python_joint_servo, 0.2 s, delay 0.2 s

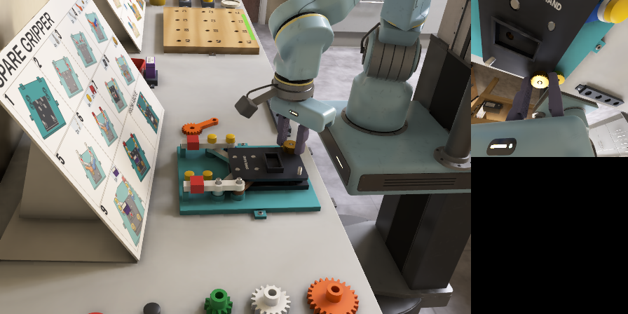R joints -69 26 -31 110 2 57 155, 380 329 901, 0 0 -100, 63 -77 0, 27. Torso joints 416. Camera 583 1030 1337, -14 -82 -55, -99 12 7
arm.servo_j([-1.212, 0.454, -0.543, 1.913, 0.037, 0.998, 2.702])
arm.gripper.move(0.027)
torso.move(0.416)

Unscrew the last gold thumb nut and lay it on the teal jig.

arm.servo_j([-1.188, 0.453, -0.509, 1.905, 0.020, 0.997, 2.611])
arm.gripper.move(0.017)
